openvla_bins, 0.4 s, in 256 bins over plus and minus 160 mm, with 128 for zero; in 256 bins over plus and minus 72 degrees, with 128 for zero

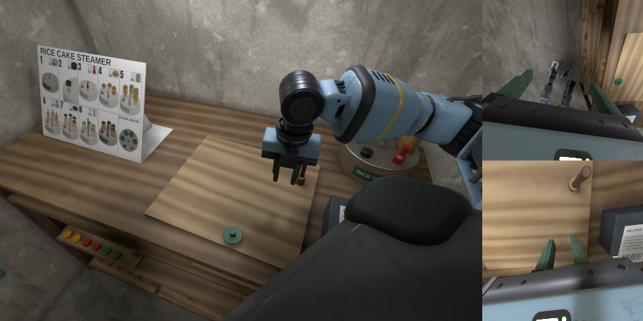R 102 39 546, 1 70 71, 97 17 -18, 30. L -292 143 204, 0 71 71, 61 -56 56, 110. Base. Head -36 45. Camera 537, 0 -71 -71

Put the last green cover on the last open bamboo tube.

73 176 120 128 128 128 69 128 128 128 128 128 128 255 128 128 128 128 128
